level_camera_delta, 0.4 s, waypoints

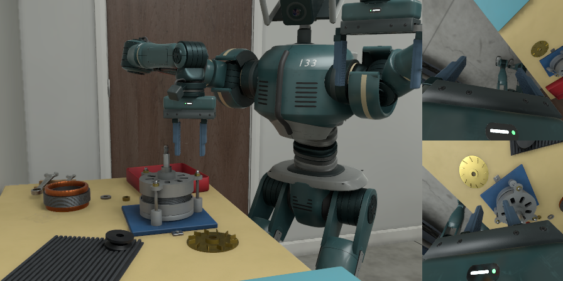R -46 193 1012, 0 100 -1, -100 0 9, 44. L 266 25 749, 0 100 0, -78 0 62, 110. Base. Camera 381, 0 17 99, 100 -1 0

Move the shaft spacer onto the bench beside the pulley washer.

R445461574501500500500 L500500500 B500500500
